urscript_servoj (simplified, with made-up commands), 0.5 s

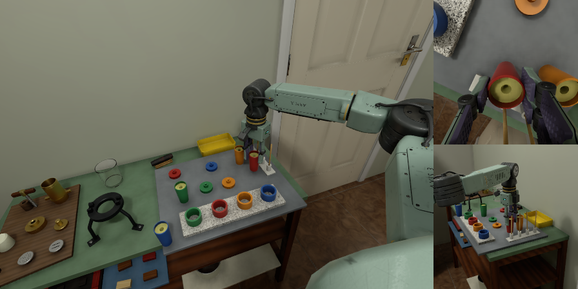R joints 34 104 -92 89 -76 88 -83, 773 107 95, 0 0 -100, 67 74 0, 39. Torso joints 583. Base. Camera 183 201 596, 80 6 -60, 1 -100 -8
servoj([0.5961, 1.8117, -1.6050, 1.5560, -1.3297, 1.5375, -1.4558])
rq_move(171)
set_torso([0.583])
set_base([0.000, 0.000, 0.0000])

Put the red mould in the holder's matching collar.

servoj([0.5819, 1.8907, -1.5214, 1.7824, -1.2487, 1.5497, -1.2019])
rq_move(180)
